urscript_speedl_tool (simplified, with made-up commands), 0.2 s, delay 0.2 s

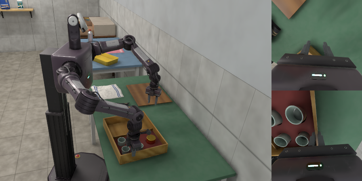R 27 963 991, 0 100 0, 37 0 -93, 8. L 169 902 1479, 0 100 0, 91 0 -41, 45. Base. Camera 1027, 2 48 88, 100 -5 0

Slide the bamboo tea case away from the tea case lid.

right: speedl(in_tool([-0.009, 0.022, 0.000, 0.01, -0.01, -0.02]), a=5)
right: rq_move(190)
left: speedl(in_tool([0.000, 0.000, 0.000, 0.00, 0.00, 0.00]), a=5)
left: rq_move(151)
set_base([0.000, 0.000, 0.00])
